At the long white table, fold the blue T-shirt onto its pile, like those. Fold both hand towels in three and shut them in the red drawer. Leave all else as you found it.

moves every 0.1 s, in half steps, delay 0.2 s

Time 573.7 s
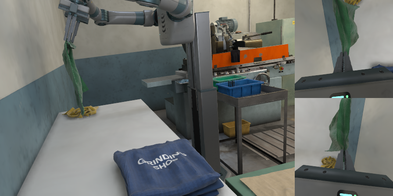C512 R392481593462591481410459482006e427441687 L406481535458591502589540522004e508446502

hold
hold
hold
hold
hold
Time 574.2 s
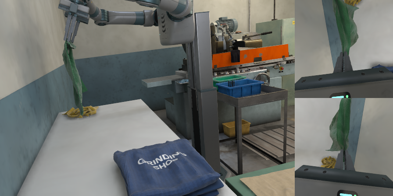C512 R392481593462591481410459482006e427441687 L406481535458591502589540522004e508446502

hold
hold
hold
hold
hold
hold
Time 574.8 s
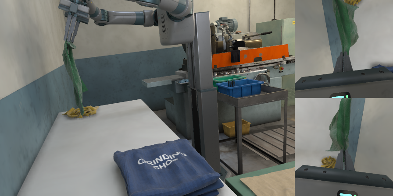C512 R392481593462591481410459482006e427441687 L406481535458591502589540522004e508446502

hold
hold
hold
hold
hold
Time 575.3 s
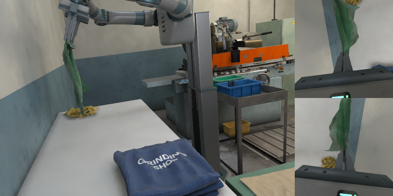C512 R392481593462591481410459482006e427441687 L406481535458591502589540522004e508446502

hold
hold
hold
hold
hold
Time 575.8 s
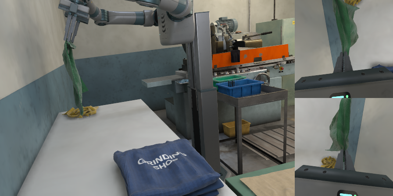C512 R392481593462591481410459482006e427441687 L406481535458591502589540522004e508446502

hold
hold
hold
hold
hold
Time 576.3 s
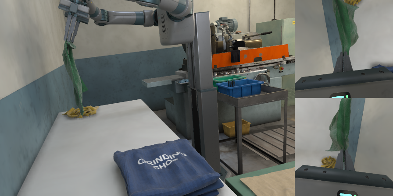C512 R392481593462591481410459482006e427441687 L406481535458591502589540522004e508446502

hold
R500508504 L500502502
R498522504 L496506500498498502500
R492542502500498502500 L492514496
R488554500498498504500 L488520494498498504500
R486566501 L486528493
R484572501498500504500 L484534493498500504500
R484576501498500504500 L484538493498500506500
